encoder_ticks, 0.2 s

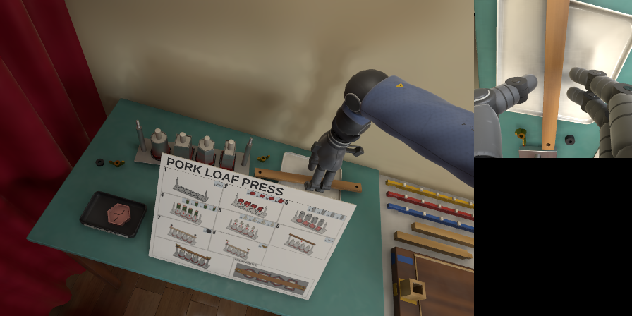R joints 116 51 -130 98 -68 13 -49, 773 -447 873, 0 0 -100, -100 -6 0, 42, tips 0 -33 176, 15 31 178, -15 31 178. Torso joints 628. Base. Camera 285 -190 1608, 56 -2 -83, 16 -98 13
3367,2628,568,3167,1270,2193,1485,42,0,-33,176,15,31,178,-15,31,178,628,0,0,2048

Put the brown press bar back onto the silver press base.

3333,2634,592,3161,1269,2172,1479,42,0,-33,177,15,31,178,-15,31,178,630,0,0,2048
